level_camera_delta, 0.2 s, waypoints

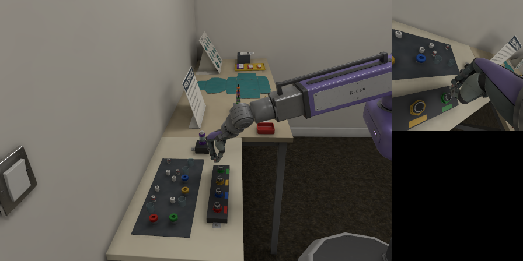R 37 598 936, -1 100 0, -64 -1 77, 5, tips 16 35 122, 24 55 121, 7 55 123, -8 29 65, -17 31 56. Base. Camera 671, -3 46 89, 100 6 0

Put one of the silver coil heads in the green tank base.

R517501491500499498495t501517493i498493498m499490495r500500499l500499501 B500500500
